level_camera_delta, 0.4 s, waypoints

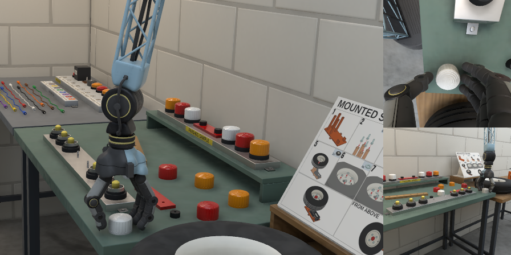R -141 567 1382, 0 100 0, 90 0 43, 63, tips 0 -45 176, 30 42 178, 0 42 178, -30 42 178. Camera 1448, 1 24 97, 100 -5 0

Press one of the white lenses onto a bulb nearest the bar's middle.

R500500500500502500473t500515499i500485500m500488500r500485500
